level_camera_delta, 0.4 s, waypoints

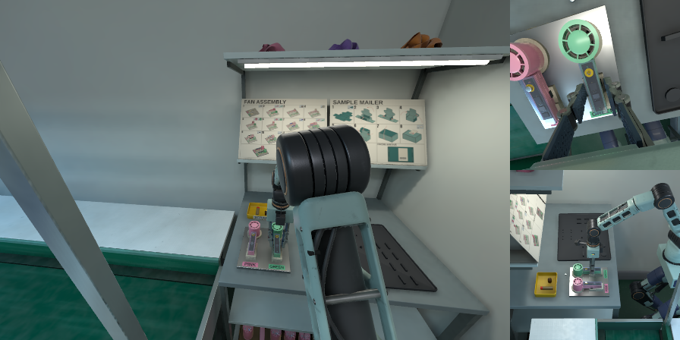R 90 543 501, -1 100 1, 99 1 -10, 34. Camera 605, 0 42 91, 100 0 0

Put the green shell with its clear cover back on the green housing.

R500482500
